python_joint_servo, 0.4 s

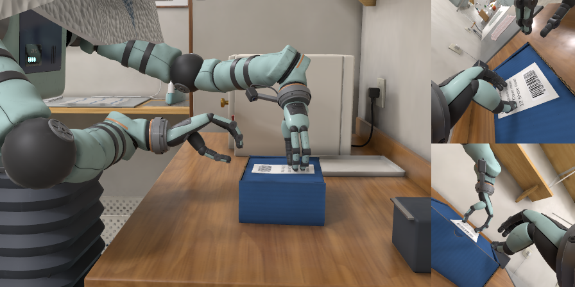R joints 43 36 -77 121 -12 -107 124, 459 -62 119, 81 3 -59, 59 2 81, 22, tips 13 22 104, 18 57 105, 3 56 105. L joints 65 21 -43 61 99 -77 -16, 572 -2 87, 1 -3 -100, -25 97 -3, 36, tips 13 -15 104, 18 -64 105, 4 -64 105. Torso joints 298. Base. Camera 546 -1027 298, -12 98 -17, 99 12 0
right.servo_j([0.759, 0.632, -1.339, 2.109, -0.213, -1.860, 2.171])
right.gripper.move(0.022)
right.move_thumb(0.013, 0.022, 0.104)
right.move_index(0.018, 0.057, 0.105)
right.move_middle(0.003, 0.056, 0.105)
left.servo_j([1.136, 0.363, -0.751, 1.067, 1.728, -1.351, -0.284])
left.gripper.move(0.036)
left.move_thumb(0.013, -0.015, 0.104)
left.move_index(0.018, -0.064, 0.105)
left.move_middle(0.004, -0.064, 0.105)
torso.move(0.298)
base.move(0.000, 0.000, 0.000)

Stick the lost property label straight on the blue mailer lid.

right.servo_j([0.721, 0.860, -1.244, 2.325, -0.043, -1.858, 2.143])
right.gripper.move(0.023)
right.move_thumb(0.012, 0.022, 0.104)
right.move_index(0.018, 0.056, 0.105)
right.move_middle(0.003, 0.057, 0.105)
left.servo_j([1.078, 0.453, -0.775, 1.325, 1.700, -1.364, -0.112])
left.move_thumb(0.013, -0.015, 0.105)
left.move_index(0.018, -0.063, 0.105)
torso.move(0.297)
